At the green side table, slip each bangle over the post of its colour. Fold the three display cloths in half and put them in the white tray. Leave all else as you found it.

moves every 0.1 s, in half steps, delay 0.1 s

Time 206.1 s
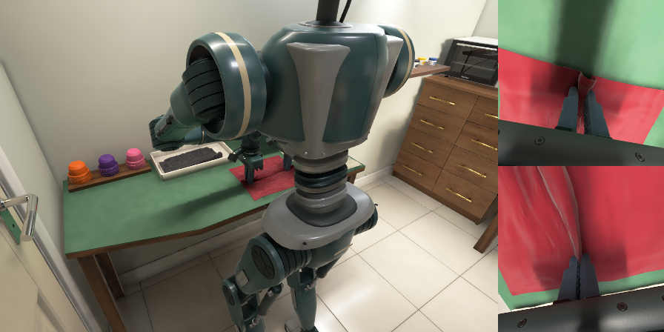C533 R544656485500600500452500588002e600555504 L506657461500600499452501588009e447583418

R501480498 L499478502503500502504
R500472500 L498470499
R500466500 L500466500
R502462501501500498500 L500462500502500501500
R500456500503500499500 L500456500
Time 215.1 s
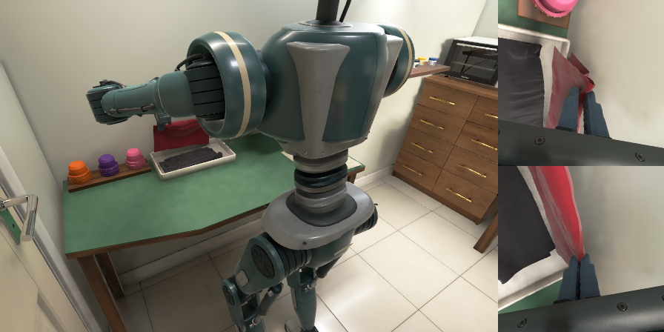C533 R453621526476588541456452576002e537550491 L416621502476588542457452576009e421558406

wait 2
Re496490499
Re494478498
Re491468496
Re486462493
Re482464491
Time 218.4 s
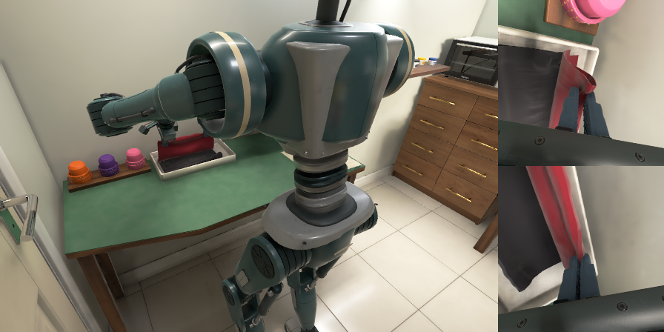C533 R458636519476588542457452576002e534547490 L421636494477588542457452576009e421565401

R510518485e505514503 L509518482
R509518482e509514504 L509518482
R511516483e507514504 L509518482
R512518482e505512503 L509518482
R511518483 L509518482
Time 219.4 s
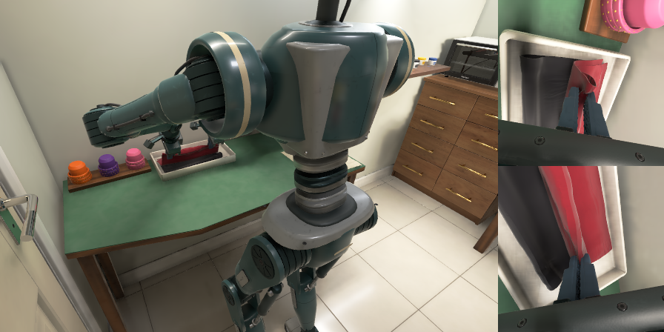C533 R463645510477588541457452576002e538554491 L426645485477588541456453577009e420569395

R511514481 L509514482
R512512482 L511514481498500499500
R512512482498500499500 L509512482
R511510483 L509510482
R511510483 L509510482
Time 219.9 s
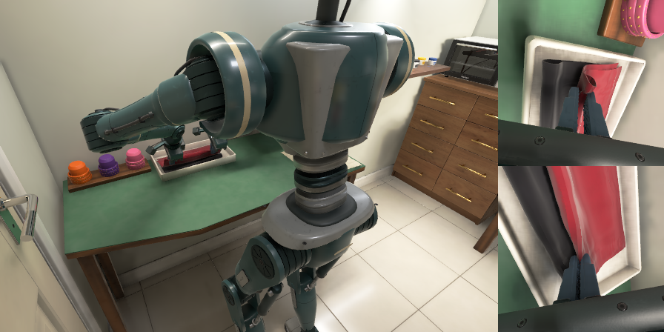C533 R466648505477588541456453577002e539555491 L429649480477588541456453577009e420571392

R511508483 L512508482
R511506483 L511506483
R508504484 L508504484
R507502486 L507504486
R507502490 L504502491
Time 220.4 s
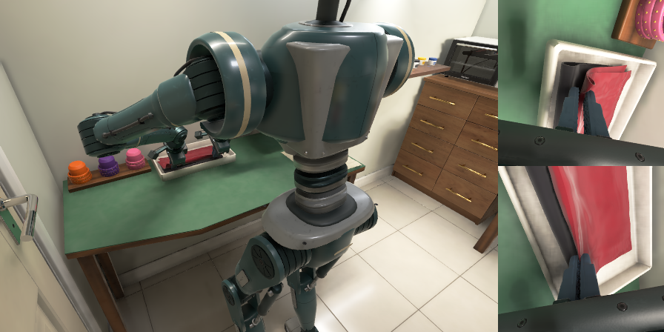C533 R469650501477588541456453577002e539556492 L432650476477588541456453577009e420571389

hold
R500500500
hold
hold
R500500500500500500515 L500500500499500502515
hold
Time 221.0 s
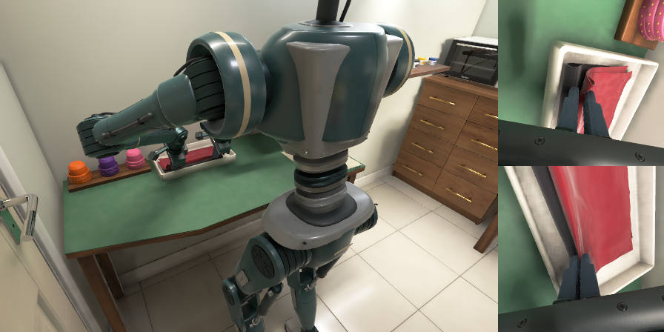C533 R469650500477588541456453577006e540556492 L432650475477589540456453577016e420571389

L502500501500500500500
hold
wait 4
L501500498
hold
hold
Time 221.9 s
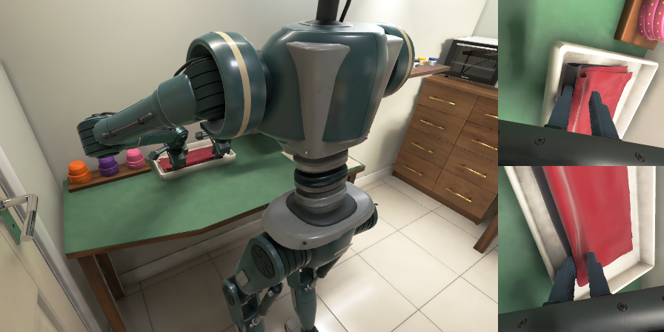C533 R469650500477588541456453577017e540556492 L432650475477589540456454577024e420572389

hold
R502492497498500499500 L501494496498500499500
R504484491498500496500 L503484492e491484499
R507474486 L505476489498500499500e489482495
R509470482 L507472486
R510468478 L508468481
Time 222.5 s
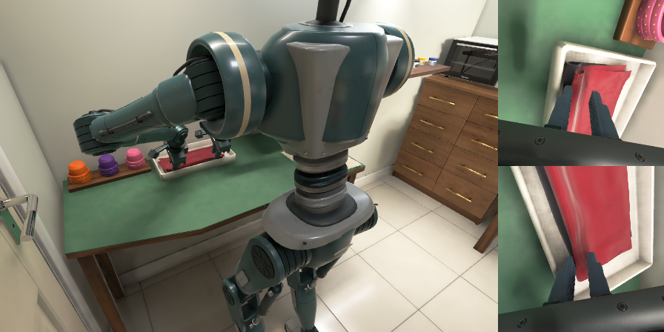C533 R470646498478589540456455577017e540552493 L433647473478589539456455578024e418569387

R512466475 L506464480
R513466470 L506464477
R510466471 L507466478
R510472471 L507470478
R509474472 L506472480
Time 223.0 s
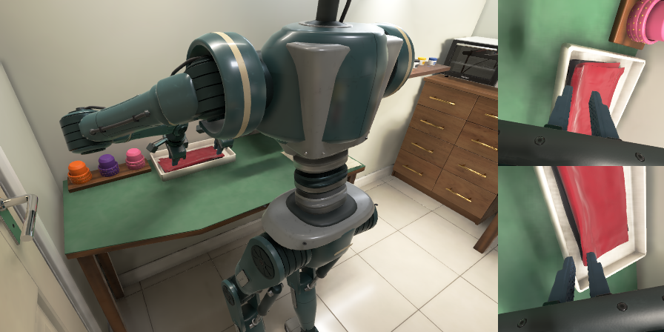C533 R473637491478589540456454577017e541546495 L435638468478589539456455578024e415565382

R508480477 L504476483
R507484483 L503482488
R504492491 L502492494
hold
R500500500
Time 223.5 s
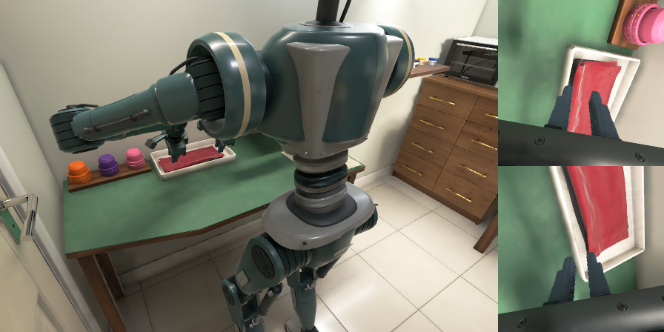C533 R475633486478589540456455577017e541544496 L436633465478589539456455578024e414563380

L500500500
R501500498500500500535 L501500498500500500528
R508500488496502499500 L508498488498500499500
R515498478494502498500 L514498476495502497500
R523496470492500497500 L521498468493502496500
R528496466493500496500 L527498467493500496500
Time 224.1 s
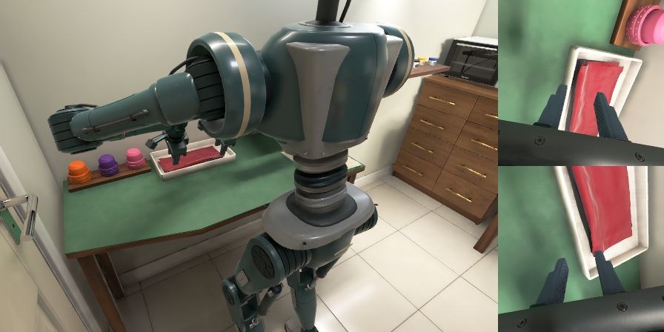C533 R477633483479590537456457579046e543544496 L438633461479590538456457579047e413562378

R532498466493500496500e508492506 L535498466492500497500
R538498468493500496500e512490508 L540498466492500497500
R549498470492500494500e517488511 L546498468493500496500
R555498472491500496500e526494515 L553500471492500494500e504506512
R559498477491500496500 L559500477491500496500
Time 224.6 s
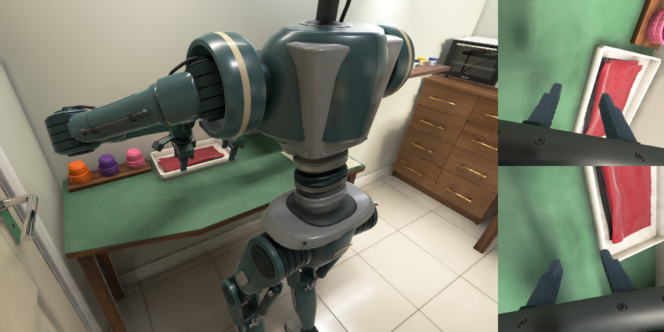C533 R487632475483593531454464582052e547542499 L448632453483593532455464581052e414564377

R563500485492500494500 L564498483491500496500
R570502492492500494500 L571502487490500493500
R572502497490500493500 L573502496490500493500
R574502504490500493500 L575502502492500494500
R573504510490500493500 L575502507492500494500
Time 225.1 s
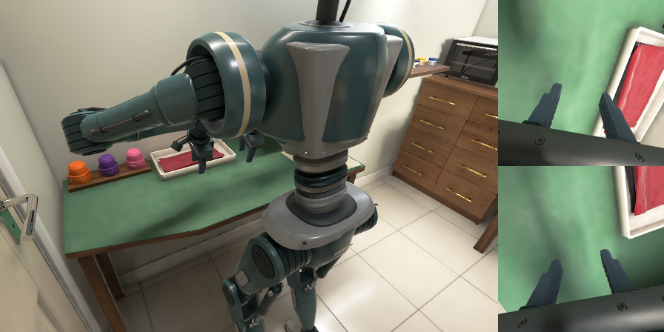C533 R504632472487596523453473584052e559540504 L465632449487596524453473584052e418569388

R572504515491500496500e567484519 L574504511489500495500
R573506517491500496500e570490514 L574506516489500495500
R570506521490500493500e588506513 L574506519492500494500
R568506524490500493500e599524506 L570506521492500494500
R567508526492500494500e597524500 L568508521492500494500
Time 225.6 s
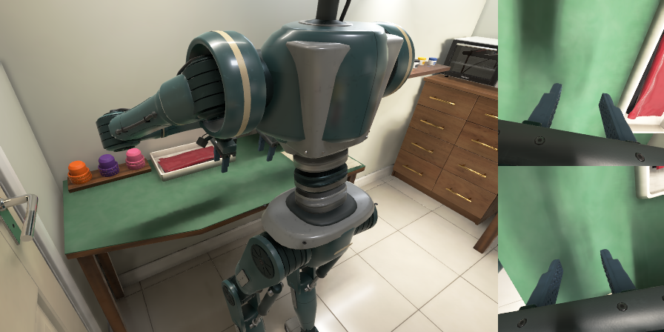C533 R523633476491599515452483586052e581541508 L484633453492598516452482586052e428575404

R564508526492500494500e591518494 L564508524492500494500
R560510526492500494500e586512490 L561508524492500494500
R554510527492500494500e573504489 L558508525492500494500
R550512526491500496500e568506485 L554510524492500494500
R547510524492500497500e563510482 L549512521493500496500
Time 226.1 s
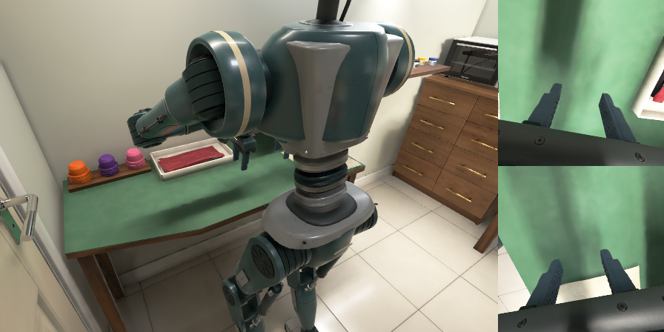C533 R539636483496600507451492587052e602544506 L500635459496600508452491587052e440579416

R544510525493502496500e554506484 L544512520493500496500
R540510522493502496500e538498487 L541510518493500496500
R533512520493500496500 L534510518493500496500
R528510516495500497500 L529510515495500497500
R518506509497500498500 L518506509497500498500
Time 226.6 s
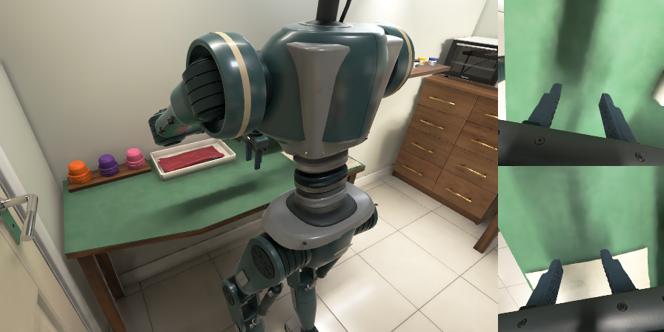C533 R549638489499600501451499587052e612544502 L511638464500600501451499587052e450581422

hold
hold
hold
hold
hold
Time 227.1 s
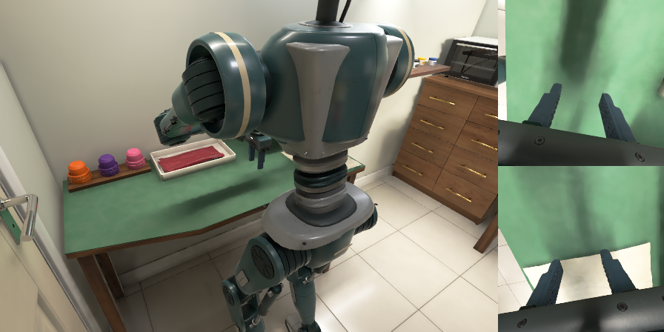C533 R551639489500600500452500588052e613544502 L512639465500600500451500587052e450581422

B500497500
B500493500
B499488500
B499483500
B499478500
B499473500
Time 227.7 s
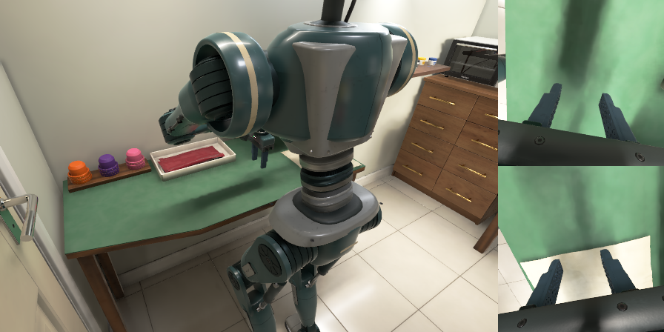C533 R555639492500600500452500587052e619544505 L517639467500600500451500587052e456581425

B499470500
B499467500
B499465500
B499463500
B498462500
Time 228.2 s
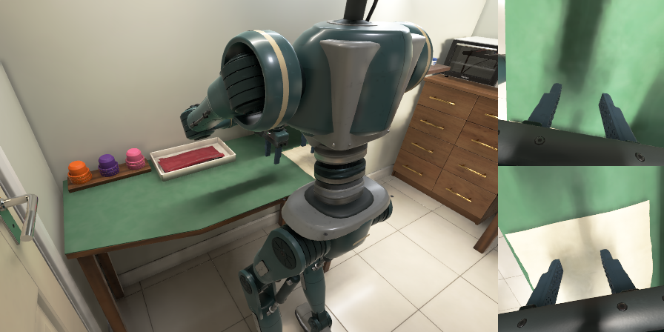C533 R570639501500600500452500587052e634544514 L531639476500600500451500587052e471581434

B498461500
B498462500
B499463500
B499464500
B499466500
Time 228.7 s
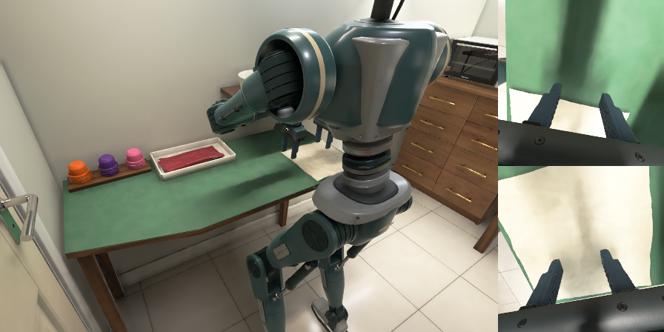C533 R587639510500600500452500587052e651544524 L549639486500600500451500587052e488581444

B499470500
B499474500
B499478500
B499482500
B500486500
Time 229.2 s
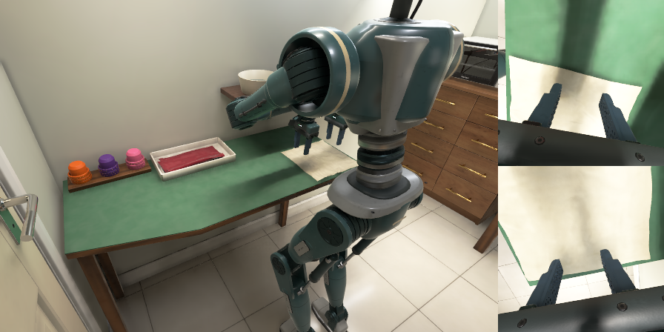C533 R599639518500600500452500587052e662544531 L561639493500600500451500587052e500581451

B500491500
hold
hold
R500502500 L500502500
R502512501 L502514501
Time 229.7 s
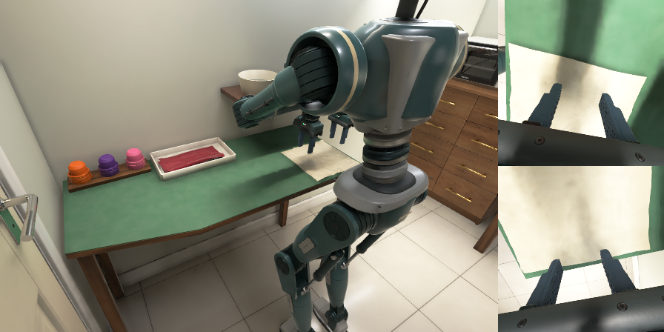C533 R602639519500600500452500587052e664544532 L563639495500600500451500587052e502581452

R505526503 L503526502
R505534503e498520499 L502534504
R503536502e501530496 L501538503
R502536501e498530496 L502540501
R502536501 L502538501
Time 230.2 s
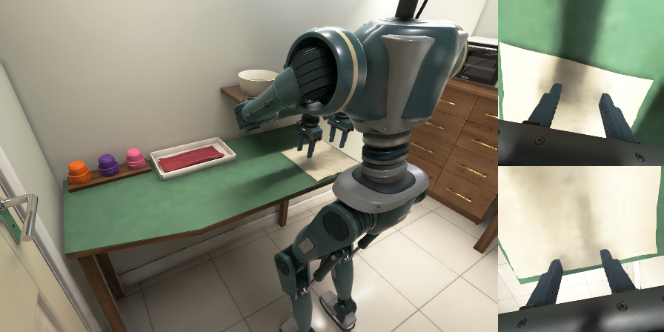C533 R603646520500600500451500587052e663549531 L564646495500600500451500587052e504584451

R502534501 L500536500
R500532500 L500532500
R500524500 L500522500
R500514500 L500512500
R500508500 L500508500
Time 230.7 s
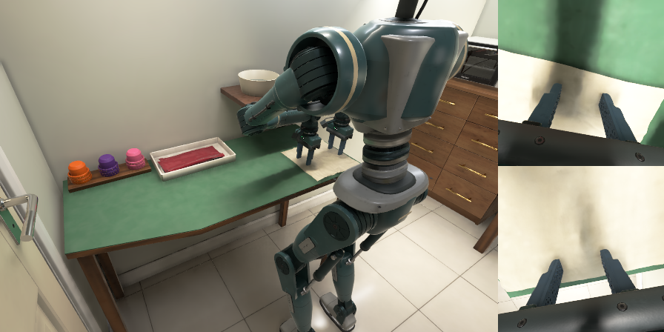C533 R603654520500600500452500588052e661553531 L564654495500600500451500587052e506587450

R500508500 L500508500
R500508500 L500508500
R500508500 L500508500
R500508500 L500508500
R500508500 L500508500
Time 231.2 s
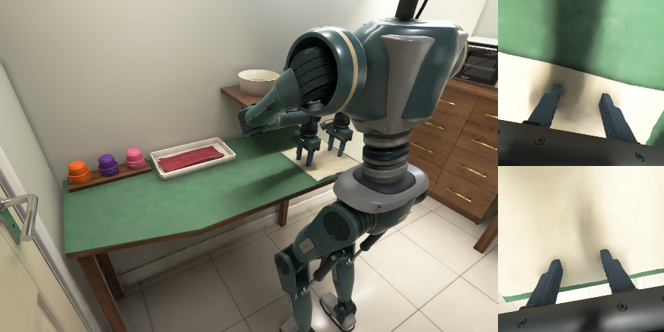C533 R603656520500600500451500587052e660554531 L564656495500600500451500587052e506587449

L500506500
hold
hold
R501504498500500500497 L500502500499500502497
hold
L499502502502500501497
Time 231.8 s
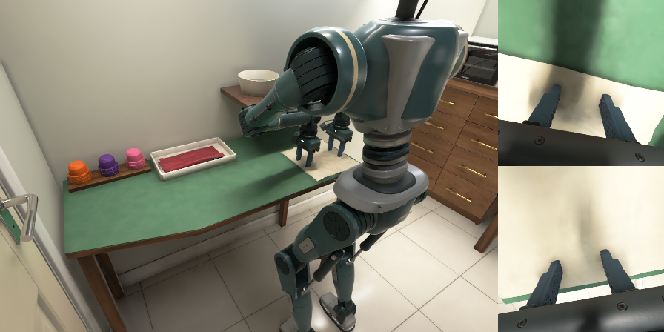C533 R603656520500600501452499587049e660555531 L564657495500600499452500587049e507587450

R500504500498500499497
L499502502500500500497
R500504500500500500497
L499502502500500500497
R501504498498500499497
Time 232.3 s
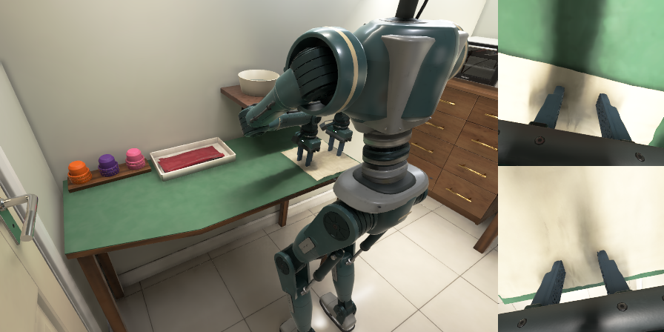C533 R603656520500600501452499587044e660555531 L565657495500600499452501588041e507587450

L497502501502500501497
R501504498500500500497
L497502501500500500497
R502504497498500499497
L499502502500500500497
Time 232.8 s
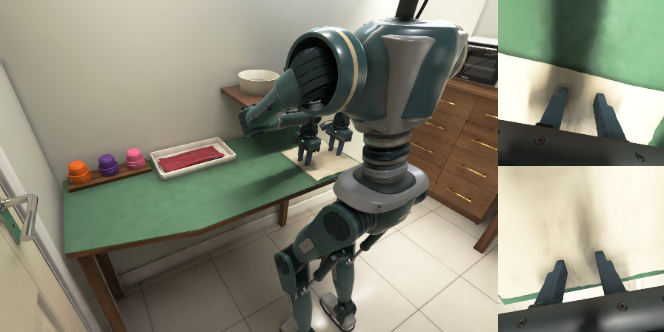C533 R603656520500600501452499587037e660555531 L564657495501600500452501588035e507587449

R501504498500500500497 L499502502
L499502502502500501497
R501504498498500499497
L499502502502500501497
R503504499500500500497
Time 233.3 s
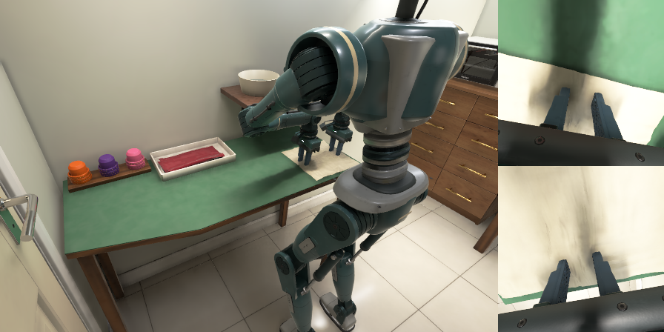C533 R603656520500600500451500587031e660555532 L564657495500600500452500588027e507587449

L499502502500500500497
R503504499498500499497
L499502502500500500497
R502504501500500500497
L499502502501500503497
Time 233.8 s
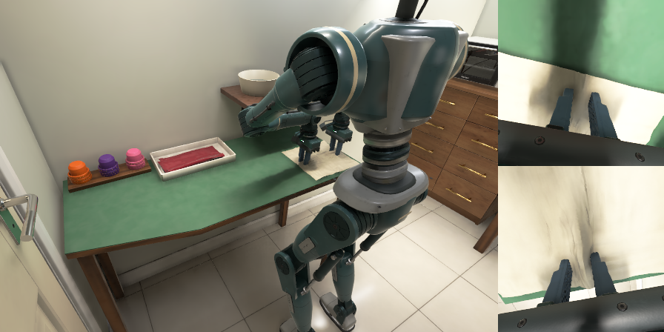C533 R603656520500600500451500587023e660555531 L564657495501600500452501588022e507587449

R501504498500500500497
L499502502500500500497
R503504499498500499497
L499502502500498500497
R503504499500500500497
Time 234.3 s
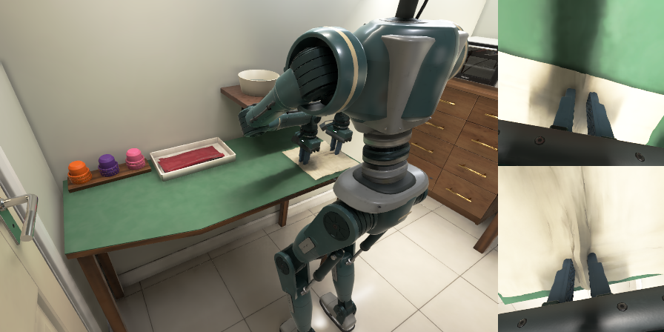C533 R603656520500600500451500587018e660555531 L564657495500600500452501587013e507587449

L499502502502500501497
R503504499500502500497
L500502500500500500497
R503504499498500499497
L500502500500500500497
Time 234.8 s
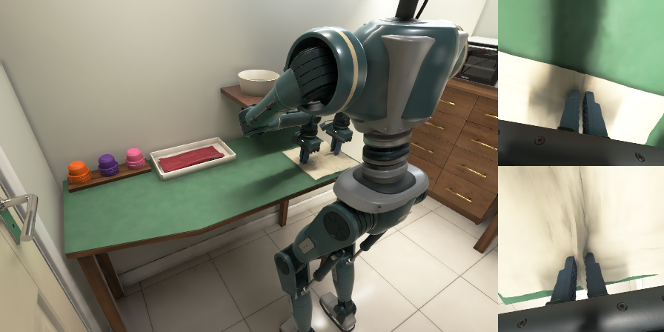C533 R603656520500600500452500588010e660555531 L564657495500600500451500587006e507588449

R500504500500500500497
hold
R501504498500500500497
hold
hold
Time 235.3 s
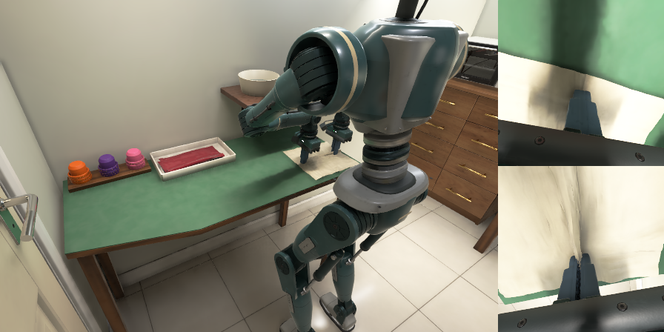C533 R603656520500600500452499587002e660555531 L564657495500600500451500587000e507588449

hold
hold
R503504499498500499508
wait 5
L499492502
L499482502
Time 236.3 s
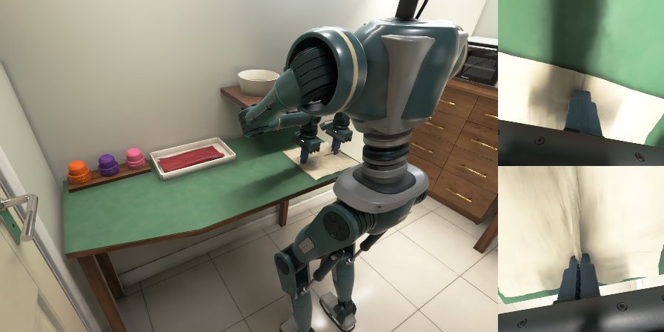C533 R603656520500600500451500587002e660555531 L564657495500600500452500587000e506587449

L499484502
hold
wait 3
L502500501
hold
L502500501
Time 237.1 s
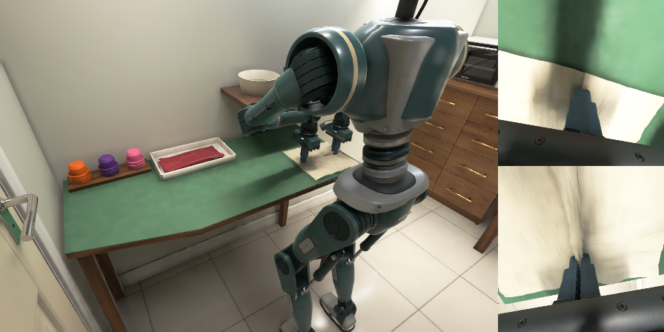C533 R603656520500600500451500587002e660555531 L564654496500600500452500587000e506587450

hold
hold
hold
L503500507499500502540
L507498512499500502540
L505498511500500500540
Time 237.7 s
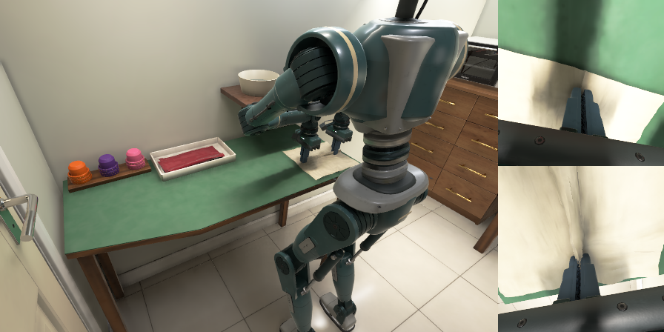C533 R603656520500600500451500587002e660555531 L565654497499600500452500587012e507586451

L502500504500500500540
hold
hold
hold
hold
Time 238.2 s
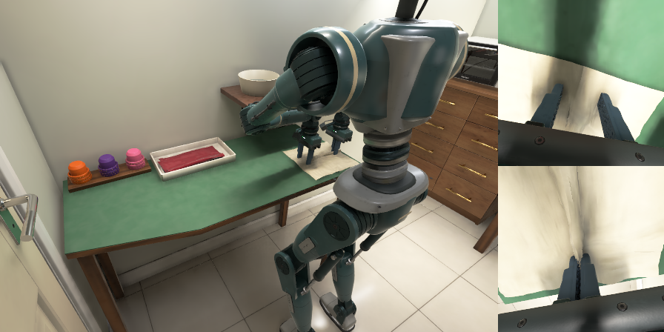C533 R603656520500600500451500587002e660555531 L565654497499600500451500587052e508586451

hold
L500504500
L500508500
L498510499
L500510500501500498500
L500510500
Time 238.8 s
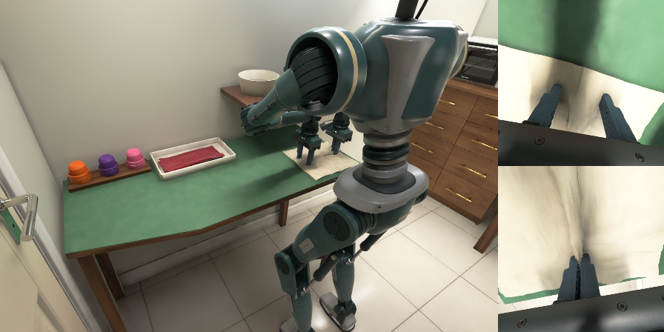C533 R603656520500600500451500587002e660555531 L565656497500600500451500587052e508587451

L500510500
hold
hold
L500504500500500500497
hold
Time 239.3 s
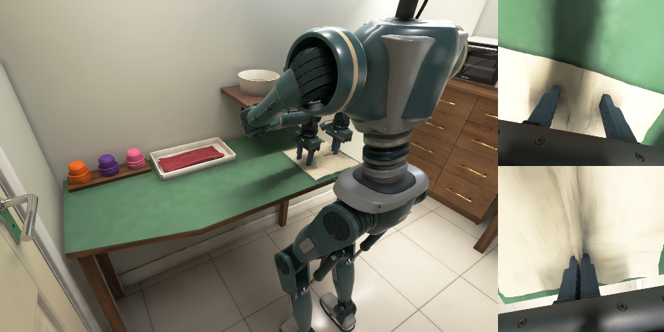C533 R603656520500600500451500587002e660555531 L565657497501600500452500588049e508587450

L499504502502500501497
hold
L496504502502498501497
hold
L498504503502500501497
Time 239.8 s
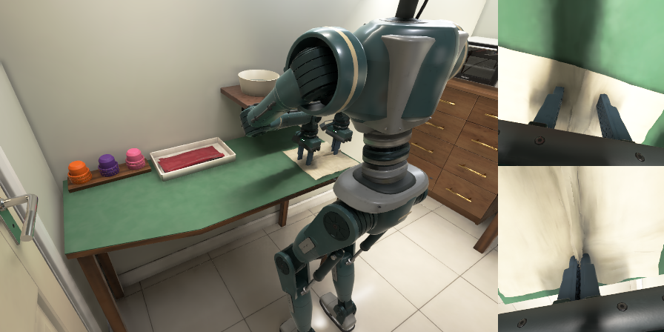C533 R603656520500600500451500587002e660555531 L565657497501600500451500587044e508588450

hold
L498504503501500503497
hold
L496504502502498501497
hold
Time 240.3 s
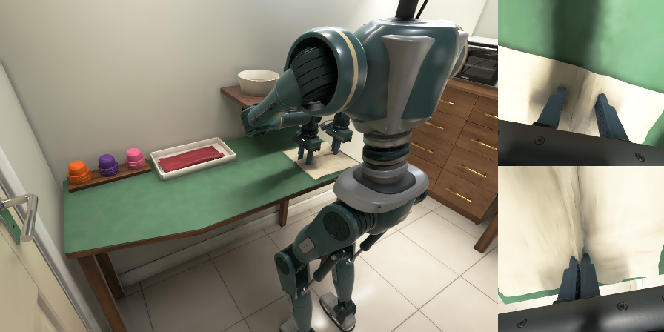C533 R603656520500600500451500587002e660555531 L565657497500600500452500588036e508587450

L496504502502500501497
hold
L496504502500500500497
hold
L496504502501498503497
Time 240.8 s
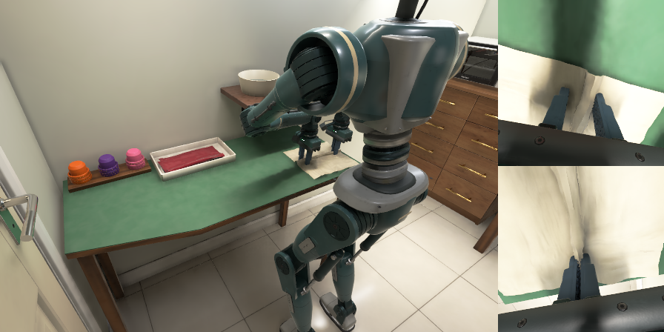C533 R603656520500600500451500587002e660555531 L565657497501600500452501588031e508588450

hold
L496504502502500501497
hold
L496504502500500500497
hold
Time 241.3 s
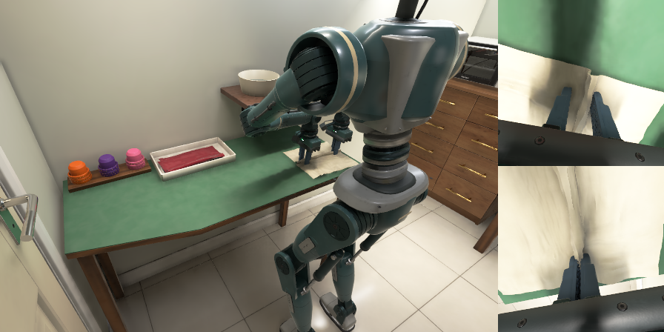C533 R603656520500600500451500587002e660555531 L565657497501600500452501588024e508588450

L497504501501498503497
hold
L499504502502500501497
L499504502500500500500
L497504501500500500497
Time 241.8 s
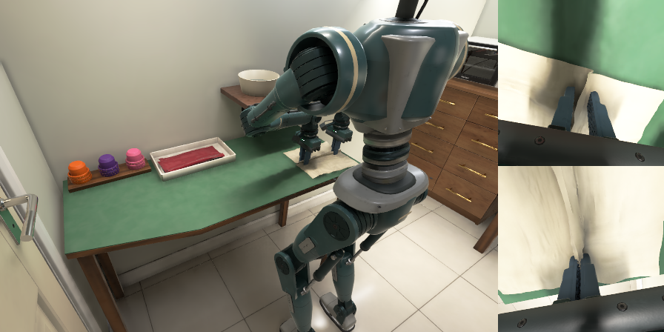C533 R603656520500600500451500587002e660555531 L565657497501600500452500587019e508588450

hold
L497504501499500502497
hold
L500504500500500500497
hold
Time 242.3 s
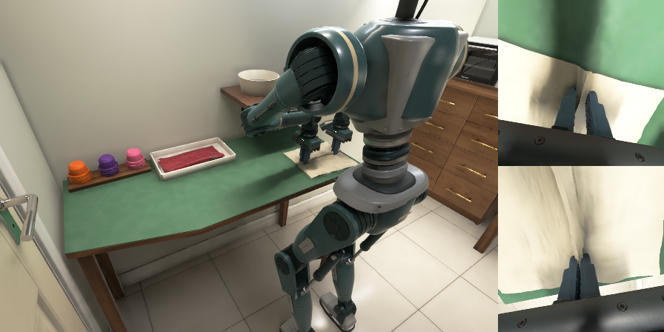C533 R603656520500600500451500587002e660555531 L565657497501600500452500588012e508587450

L498504499
L498504499499500502497
hold
hold
R501504498500500500504 L498504499500498500497
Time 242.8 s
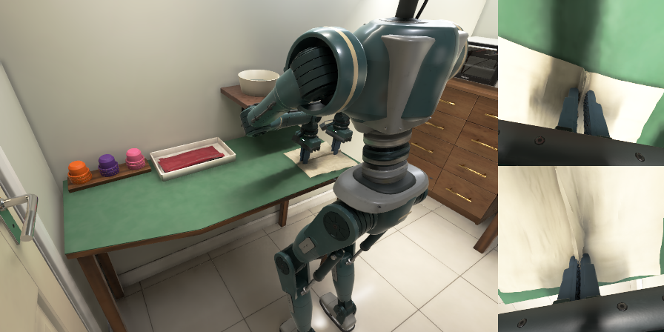C533 R603656520500600500451500587002e660555531 L565657497500600500452500588009e508587450

hold
L497504501500500500497
hold
hold
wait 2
R503498499 L496496499499498504504
